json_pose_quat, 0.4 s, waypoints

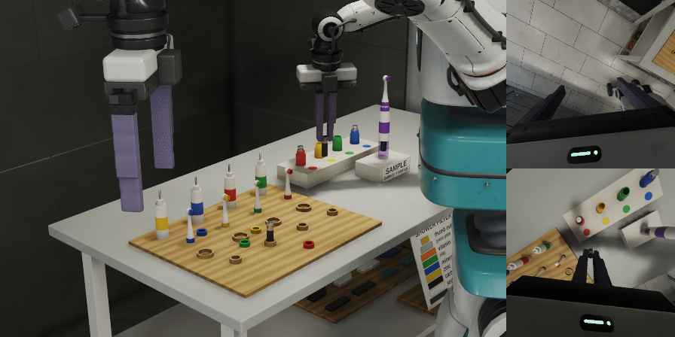R 338 -509 137, 2 -6 -100, -96 -29 0, 13. L 470 422 392, 0 0 -100, 0 -100 0, 128. Base. Camera 178 1340 769, 16 -92 -36, -99 -17 -2
{"right": {"position": [0.338, -0.509, 0.137], "rotation": [0.018, 0.802, -0.596, 0.027], "gripper": 0.013}, "left": {"position": [0.470, 0.422, 0.392], "rotation": [0.000, 1.000, 0.001, 0.000], "gripper": 0.128}, "base": [0.000, 0.000, 0.000]}

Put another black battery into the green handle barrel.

{"right": {"position": [0.322, -0.672, 0.154], "rotation": [0.020, 0.816, -0.577, 0.029], "gripper": 0.000}}
